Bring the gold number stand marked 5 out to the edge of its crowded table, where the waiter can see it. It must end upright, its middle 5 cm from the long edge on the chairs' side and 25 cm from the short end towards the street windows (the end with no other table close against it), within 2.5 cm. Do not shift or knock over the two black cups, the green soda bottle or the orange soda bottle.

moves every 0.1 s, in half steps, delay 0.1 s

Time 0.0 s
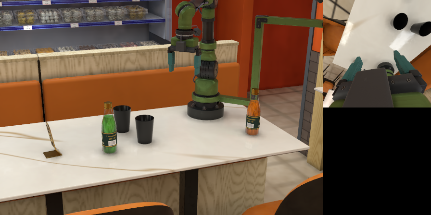C519 R522609663500600500410500543094e550548736

hold
R491500498
R478498495
R453494490496502501500
R425492485493506504500
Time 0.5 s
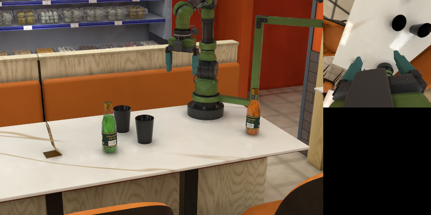C519 R516609662500600499410500543094e548548733

R405492481487510507500
R397494479483512508500
R394496477482514510500
R392498476480514511500
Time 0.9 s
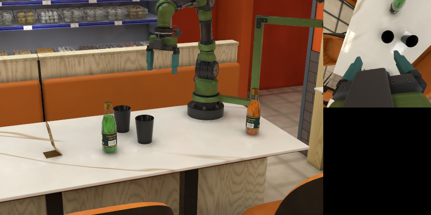C519 R498607658495599490413500550094e545549729

R392500476480514511500
R392502476480514513500
R392504476481516515500
R394506475483516514500
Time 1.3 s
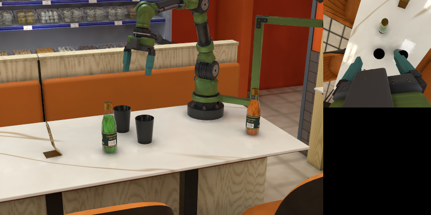C519 R471608652483596476420501560094e536552721

R394510475482514512500
R393514474481514515500
R394520475483514514500
R396522475483514514500
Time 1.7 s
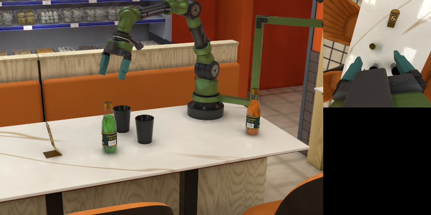C519 R448611647471590467426501568094e526557714

R396528475483516516500
R398532475484516518500
R401538472484514518500
R405544473483514516500
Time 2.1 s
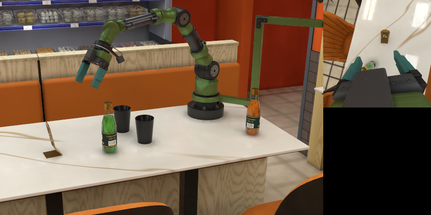C519 R426617642457581461434501575094e515566707

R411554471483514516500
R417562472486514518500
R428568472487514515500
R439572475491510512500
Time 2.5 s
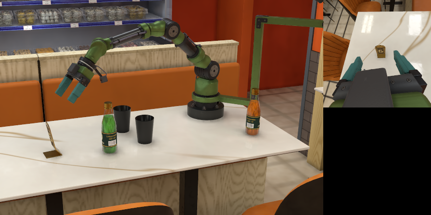C519 R407630636444571458442502582094e505577701

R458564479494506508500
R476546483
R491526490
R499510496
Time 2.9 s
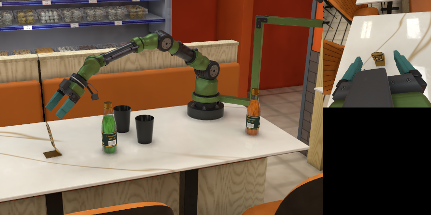C519 R401641633440568458444502583094e500586698

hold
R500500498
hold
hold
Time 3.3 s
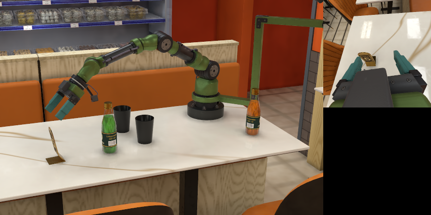C519 R401641633440568458444503583094e500586698

hold
R502498491499498502500
R503496477499494502500
R506494455495486503500
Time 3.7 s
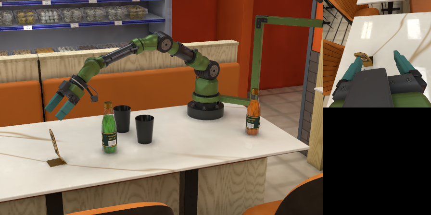C519 R401640631440567456443502582094e500587697

R508494437491480506500
R510496428488476509500
R510502430489476507500
R507504449493484504500
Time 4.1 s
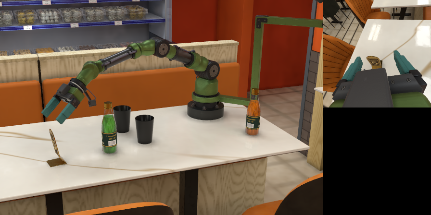C519 R403640616446561442430505571094e496594696

R503502470495492503500
R503502485
R501500496
hold
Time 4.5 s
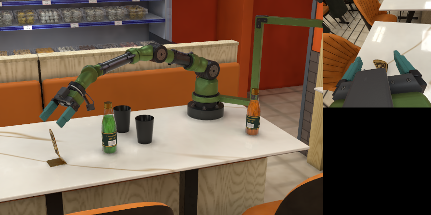C519 R404640612447559439427505568094e495598696

hold
R500512498
R497528497
R497552495501498498500
R494566493501498498495
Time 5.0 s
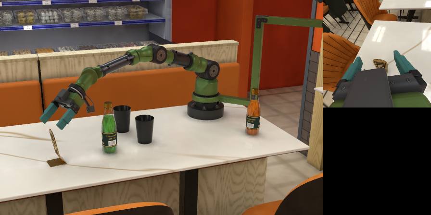C519 R403644612447559439427506568094e493601695

R494562491
R494546493
R497532495498500500495
R497522497500500500495
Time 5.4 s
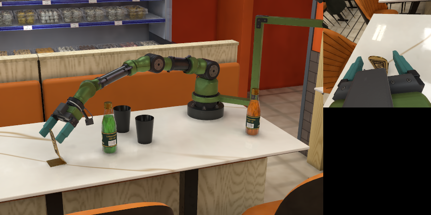C519 R402656610448560439427506568087e492610694

R498512499500500500495
R500504500500500500495
R500500500500500500495
R500498500500500502495
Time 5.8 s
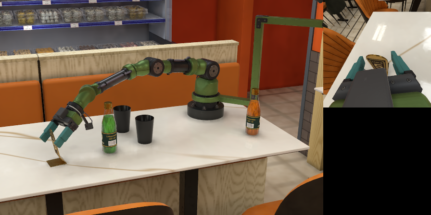C519 R402659610448560439427506568079e491611693

R500500500500500500495
R500500500500500500495
R500500500500500500495
R500500500500500500495
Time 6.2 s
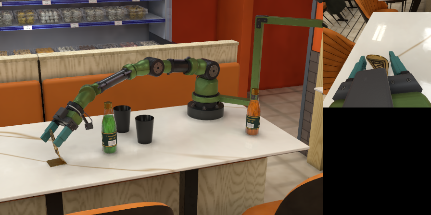C519 R402659610448559439427506568067e491611693

R500500500500500500495
R500500500500500500495
R500500500500500500495
R500500500500500500495
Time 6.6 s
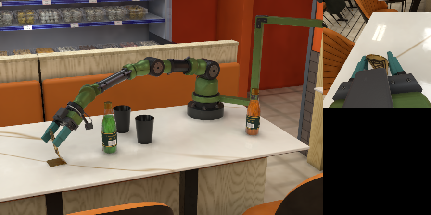C519 R402659610448559439427506568057e491611693

R500500500500500500495
R500500500500500500495
hold
R500498500500500500495
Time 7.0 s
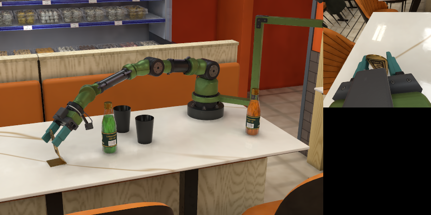C519 R402659610448559439427506568053e491611693

R500490500
R500476502
R502456501
R503444503
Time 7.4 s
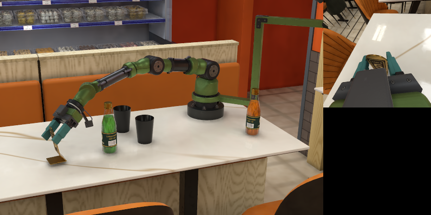C519 R402655610448559439427506568053e492610694

R503452503
R502470501
R500486500
R500494500
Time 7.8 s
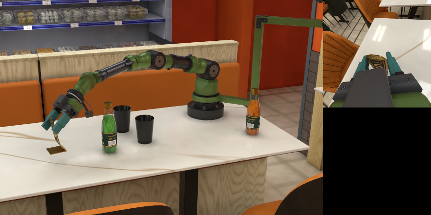C519 R403646610448559439427506568053e493604694

hold
hold
R500484502
R500464502500498500500
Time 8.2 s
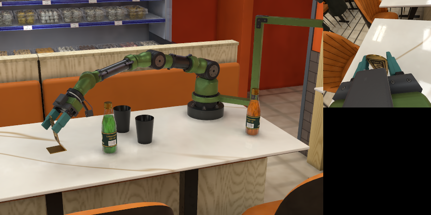C519 R403646611448560439427506568053e493604694

R507436503500494500500
R515414503500490500500
R529400501500484500500
R543402498500478500500
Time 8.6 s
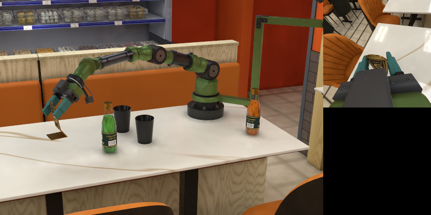C519 R406628611453559435422506562053e494596697

R560410494500472500500
R576422491500470500500
R593440486500470500500
R605458484500470500500
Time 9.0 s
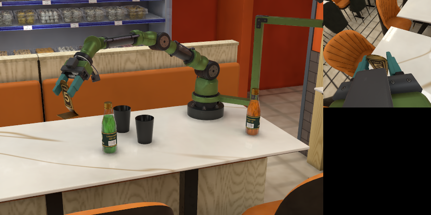C519 R422611609467559426410506544053e500582702

R609476485500470500500
R612488486501470498500
R615496492502470500500
R615502500500470500500
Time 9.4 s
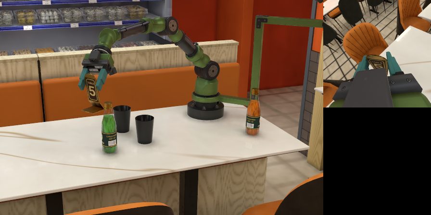C519 R447607606484560421403505523053e507570710

R613510509500470498500
R612514515500470498500
R612520521500470500500
R609524526502470500500
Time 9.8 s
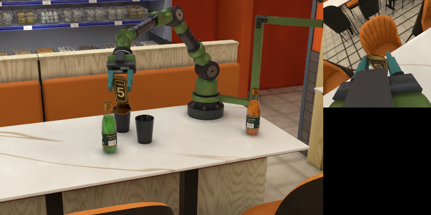C519 R471610609502559419400505501053e513562719

R607526528502468500500
R606530533500468500500
R603534538500470498500
R600534540501470498500
